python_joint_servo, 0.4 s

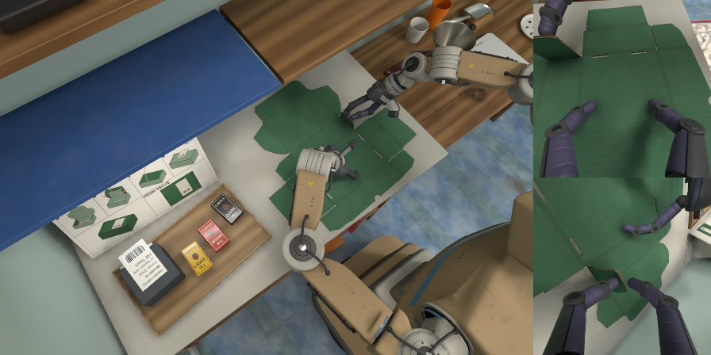R joints 111 15 -118 62 -35 33 90, 585 -73 926, 23 57 -79, 30 73 61, 12, tips 0 -13 145, 0 16 146. L joints 90 16 -83 70 -62 17 148, 486 13 868, 2 -63 -78, -100 -2 -1, 76, tips 0 47 146, 0 -45 146. Torso joints 397. Base. Camera 249 484 1874, 31 -22 -93, -57 -82 0
right.servo_j([1.934, 0.264, -2.051, 1.078, -0.611, 0.584, 1.564])
right.gripper.move(0.012)
right.move_thumb(0.000, -0.013, 0.145)
right.move_index(0.000, 0.016, 0.146)
left.servo_j([1.571, 0.283, -1.447, 1.215, -1.085, 0.296, 2.579])
left.gripper.move(0.076)
left.move_thumb(0.000, 0.047, 0.146)
left.move_index(0.000, -0.045, 0.146)
torso.move(0.397)
base.move(0.000, 0.000, 0.000)

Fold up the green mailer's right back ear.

right.servo_j([1.859, 0.180, -2.030, 1.033, -0.590, 0.515, 1.582])
right.gripper.move(0.018)
right.move_thumb(0.000, -0.019, 0.147)
right.move_index(0.000, 0.016, 0.147)
left.servo_j([1.561, 0.273, -1.461, 1.199, -1.083, 0.295, 2.568])
left.gripper.move(0.074)
left.move_thumb(0.000, 0.045, 0.146)
left.move_index(0.000, -0.046, 0.148)
